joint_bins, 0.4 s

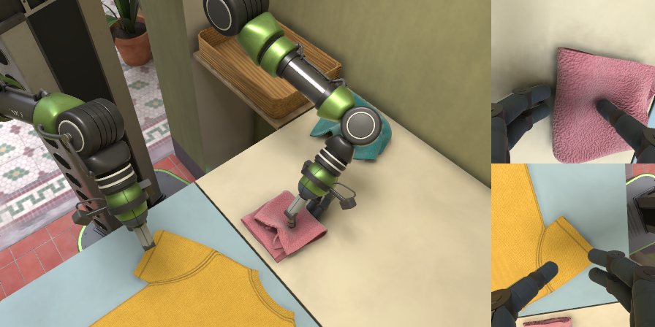R joints -7 -31 128 -22 -63 -145, 330 -229 111, 0 0 -100, -91 42 0, 32, tips 0 -25 146, 12 24 147, -12 24 146. L joints -10 25 51 51 -88 74, 552 20 23, -6 -19 -98, -32 -93 20, 50, tips 0 34 146, 12 -33 146, -12 -32 146. Torso joints 746. Base. Camera 683 -412 776, -33 51 -79, 84 54 0

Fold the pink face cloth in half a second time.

128 128 128 128 128 128 66 128 128 128 128 128 128 128 128 128 126 128 128 128 129 129 73 128 123 128 128 133 128 128 132 128 128 128 128 128
